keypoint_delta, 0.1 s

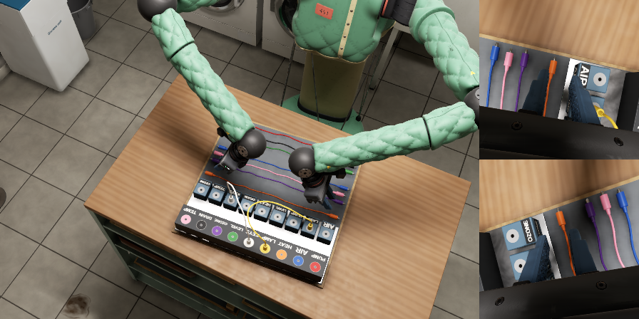R -77 1427 818, -48 86 17, 44 7 89, 27. L 267 1414 674, 46 87 -18, -36 0 -93, 27. Base. Camera 1541, -1 86 50, 100 1 0

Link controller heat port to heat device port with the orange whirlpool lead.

R492532501488493509483488511 L493543509519487493519486493 B500500500
